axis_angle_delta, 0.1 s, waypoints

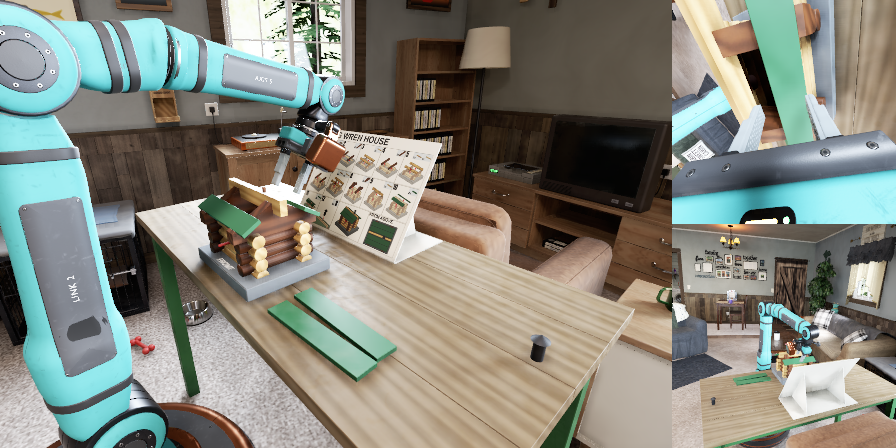R 509 93 183, -49 0 -87, 87 0 -49, 53. Camera 77 -614 405, 59 72 -37, 77 -64 -2

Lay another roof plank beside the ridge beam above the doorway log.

position: -1.0 -4.4 3.0; rotation: -0.01 -1.00 0.00 4.7
